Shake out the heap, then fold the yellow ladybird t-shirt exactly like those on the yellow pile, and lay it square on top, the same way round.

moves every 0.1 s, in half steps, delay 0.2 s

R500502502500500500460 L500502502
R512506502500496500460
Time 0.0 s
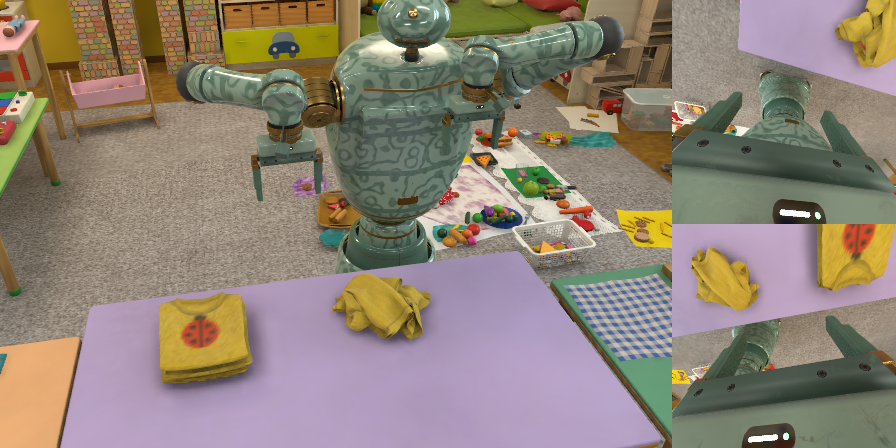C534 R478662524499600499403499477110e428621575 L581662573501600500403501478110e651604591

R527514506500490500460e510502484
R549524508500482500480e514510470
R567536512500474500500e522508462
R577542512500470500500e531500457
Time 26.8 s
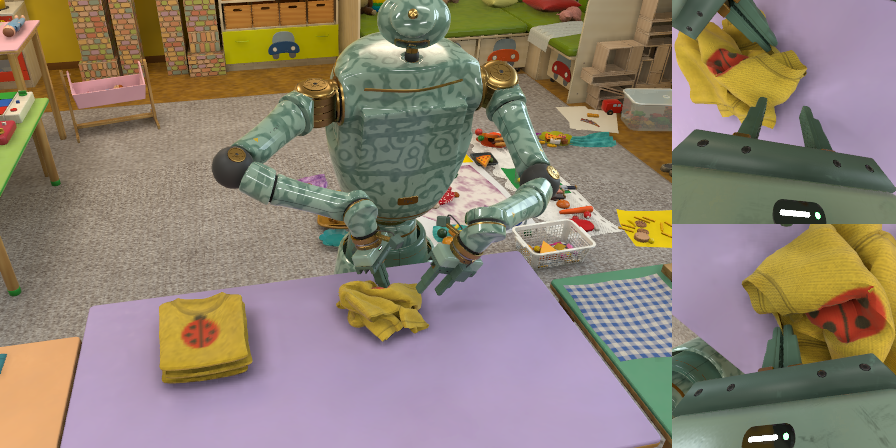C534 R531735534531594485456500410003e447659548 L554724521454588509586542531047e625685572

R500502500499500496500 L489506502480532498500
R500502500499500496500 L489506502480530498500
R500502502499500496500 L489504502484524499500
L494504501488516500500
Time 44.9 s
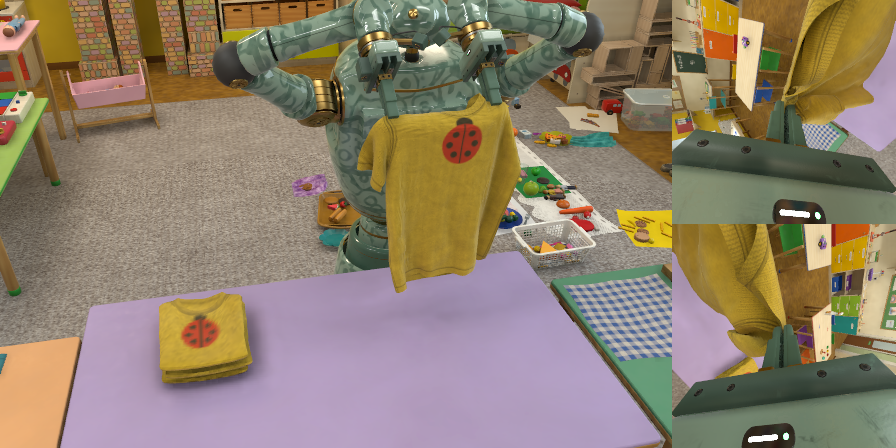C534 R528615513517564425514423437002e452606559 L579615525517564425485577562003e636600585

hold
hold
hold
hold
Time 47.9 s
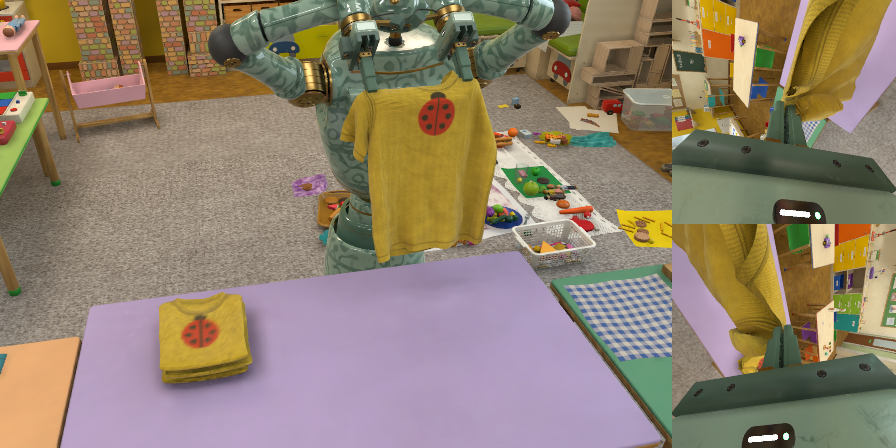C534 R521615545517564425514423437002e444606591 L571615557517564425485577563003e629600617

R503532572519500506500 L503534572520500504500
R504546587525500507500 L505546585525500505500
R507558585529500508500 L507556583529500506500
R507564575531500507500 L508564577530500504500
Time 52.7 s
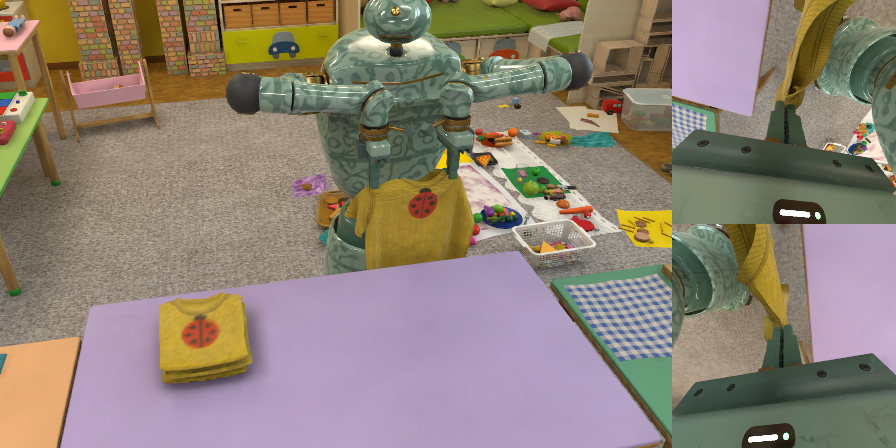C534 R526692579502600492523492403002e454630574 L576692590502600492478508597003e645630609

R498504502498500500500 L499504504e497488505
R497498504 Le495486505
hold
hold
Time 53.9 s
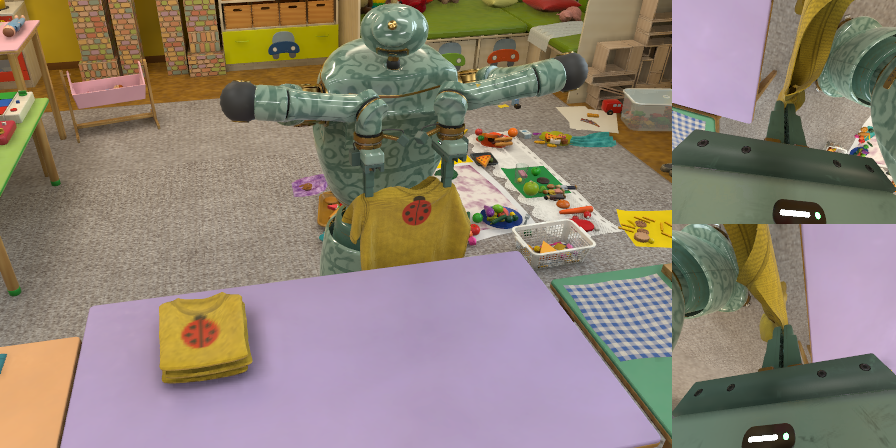C534 R521695575502600491523491403002e449631569 L571695587502600491477509597003e640629605

R502502502 B513470502
B508481501
B504492500
B502499499
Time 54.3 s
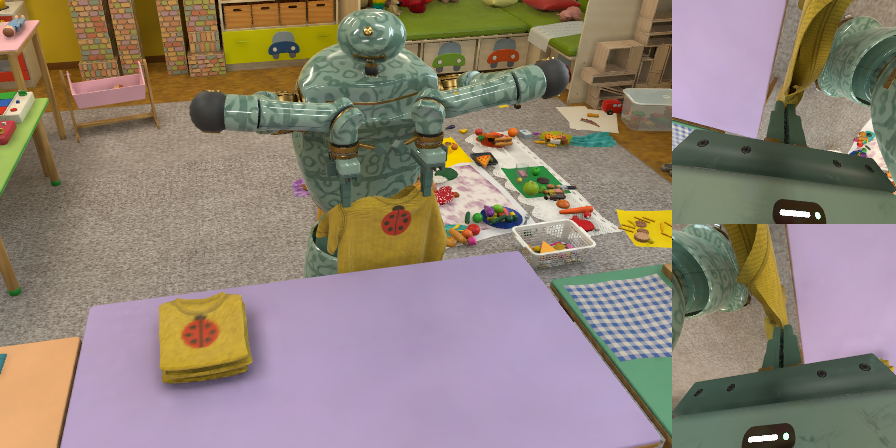C534 R506695564503600491523491403002e434631558 L556695576502600492477509597003e625629595

B504501499
B507501500
B510500500
B512500500
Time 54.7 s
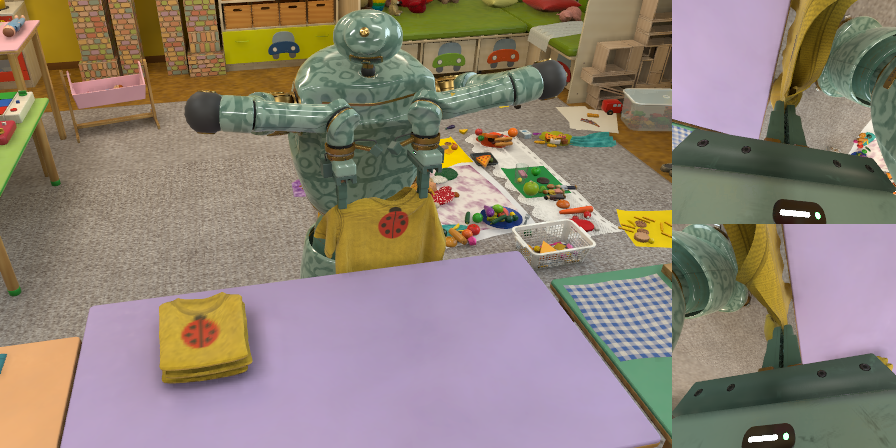C534 R506695564502600491523491403002e434631557 L556695576502600491477509597003e625629594

B514500500
B516500500
B518500500
B520500500
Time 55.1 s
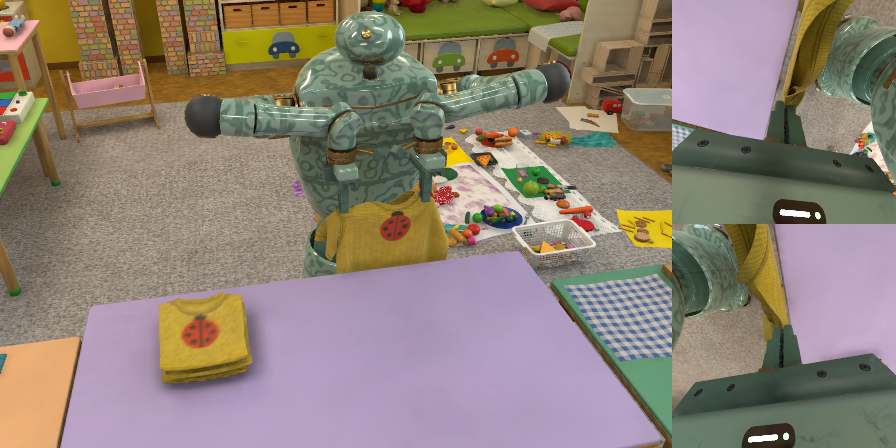C534 R507695559502600491523491403002e435631552 L557695571502600492477509597003e626629589

B521500500
B522500500
B523500500
B523500500
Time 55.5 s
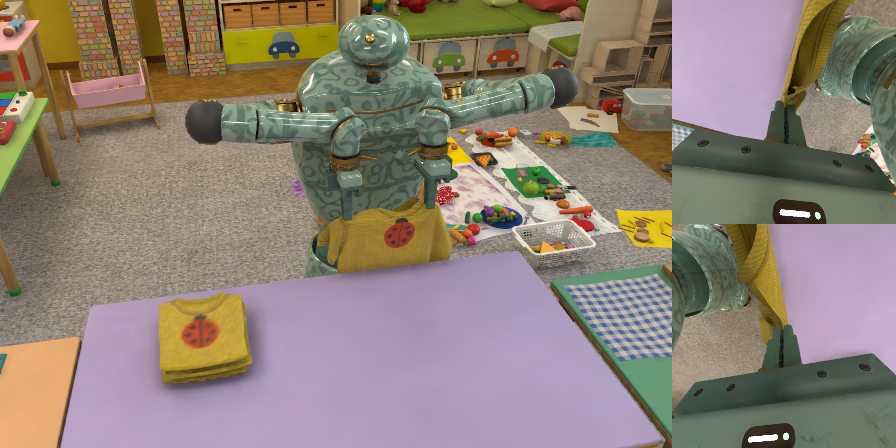C534 R509695551502600491523491403002e437631544 L559695562502600492477509597003e628629581

B523500500
B523500500
B523500500
B523500500
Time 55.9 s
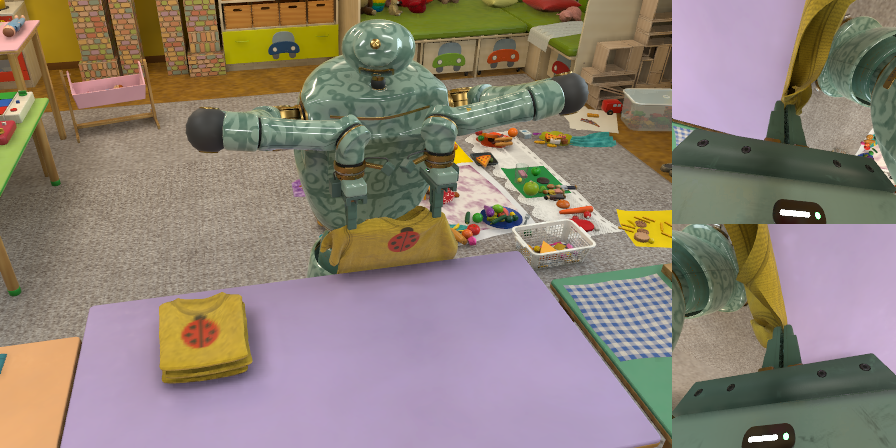C534 R511695541502600491523491403002e439631535 L561695553502600492477509597003e630629571

B522500500
B520500500
B518500499
B517500499
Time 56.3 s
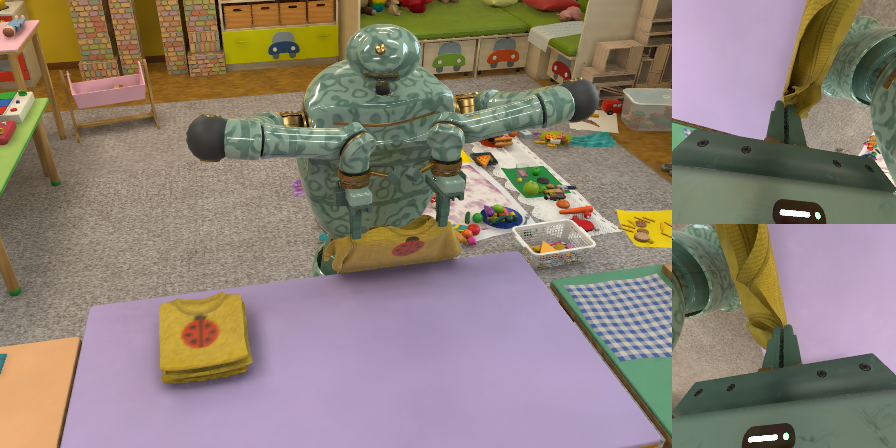C534 R514695531502600491523491403002e442631525 L564695543502600492477509597003e632629562

B515500500
B512500500
B510500500
B508500500
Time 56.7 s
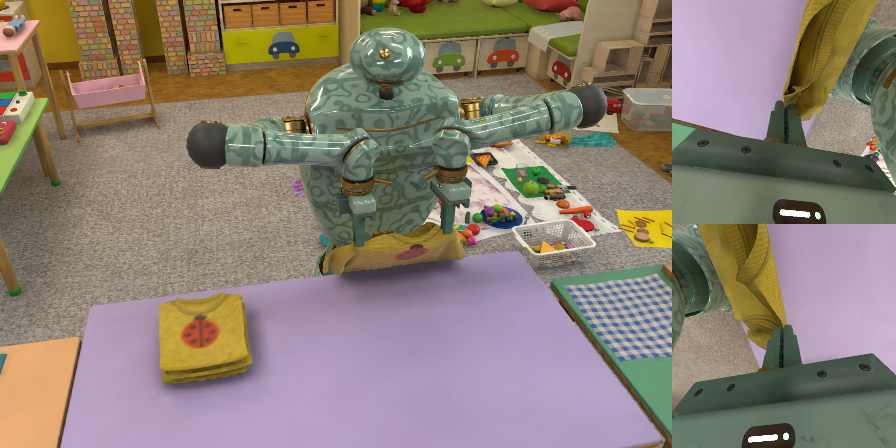C534 R515695524502600491523491403002e443631518 L565695536502600492477509597003e634629555

B505500500
hold
hold
hold
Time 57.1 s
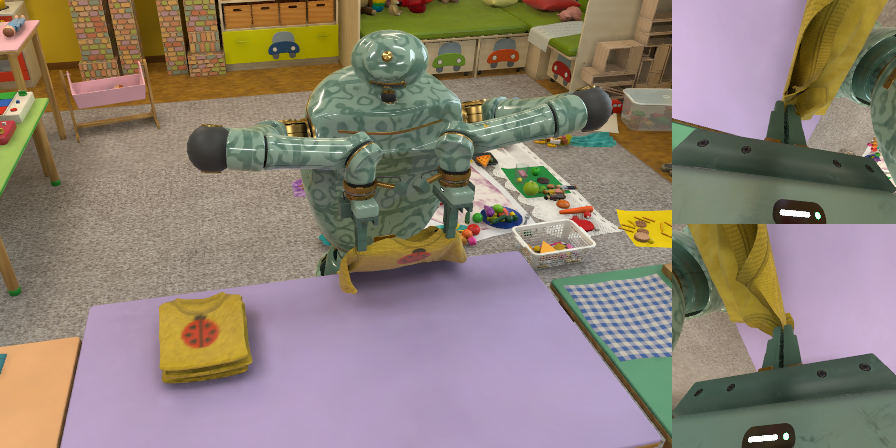C534 R516695521502600491523491403002e444631515 L566695533502600492477508597003e635629551

hold
hold
hold
hold
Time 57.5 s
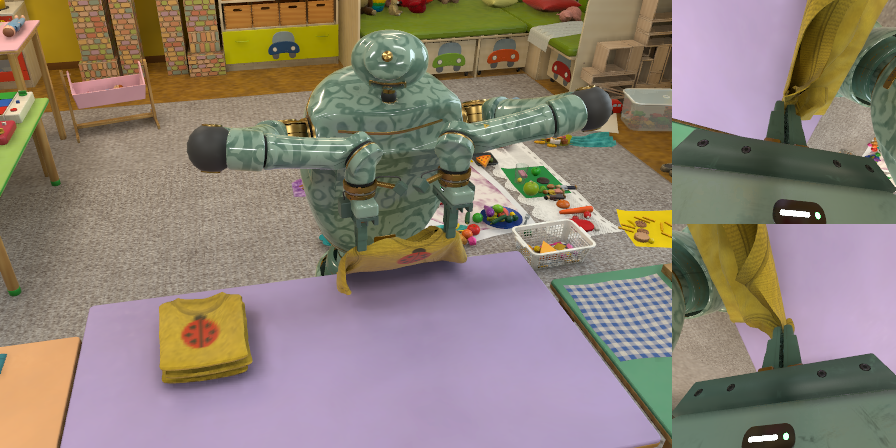C534 R516695521502600491523491403002e444631515 L566695533502600492477509597003e635629551

hold
hold
hold
hold
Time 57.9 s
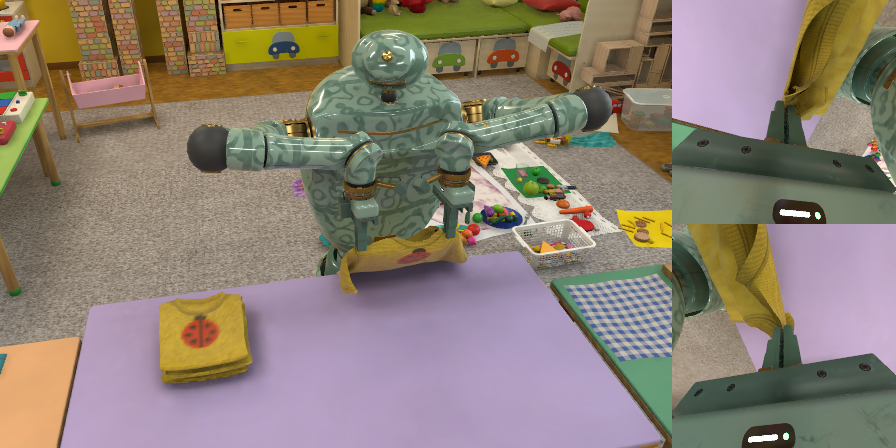C534 R516695521502600491523491403002e444631515 L566695533502600492477509597003e635629551

hold
hold
hold
hold
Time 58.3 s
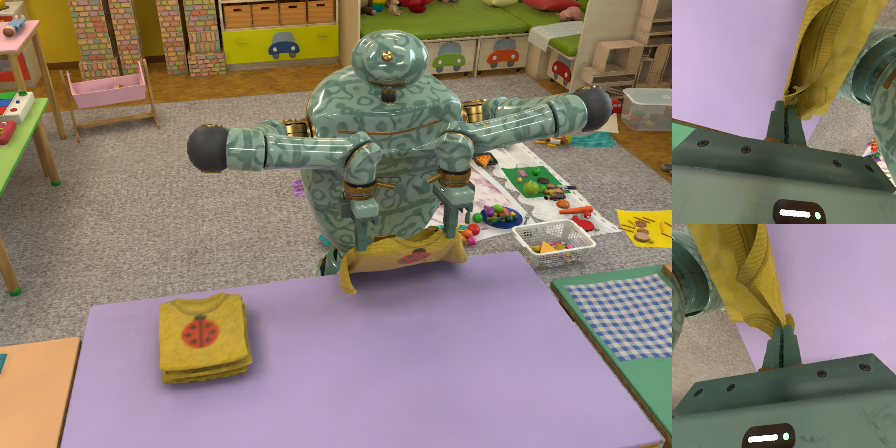C534 R516695521502600491523491403002e444631515 L566695533502600492477509597003e635629551

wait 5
R502504490 L502504490
R505506477502500500500 L505506477502500500500
R510512459504500501500 L510512461504500501500
R513516449504500501500 L514516452504500501500
R513516448504500501500 L515518448504500501500
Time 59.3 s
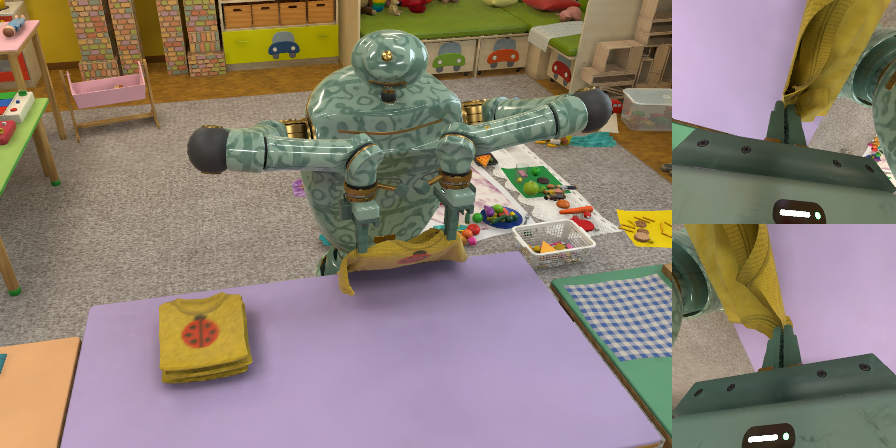C534 R516695519502600492523492403002e444632514 L566695531502600492477508597003e635630551

R511516447 L513518449504500499500
R511518449502502502500 L511520449504500499500
R511520449504502503500 L513520449
R512522451504500501500 L514522452502500500500
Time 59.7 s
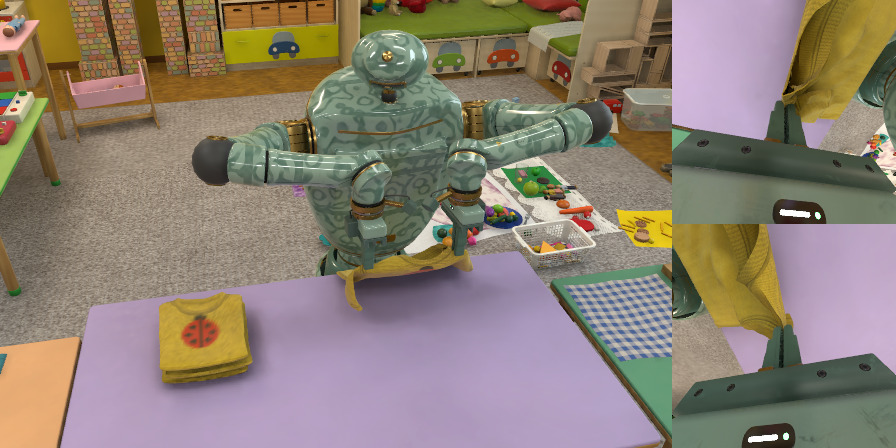C534 R519698508502600495523495403002e446637512 L569698520501600496477504597003e635635548

R512522451504500501500 L512522451504500501500
R510524453 L510524453504500501500
R509524455502500500500 L512526453502500500500
R511526457 L512526453
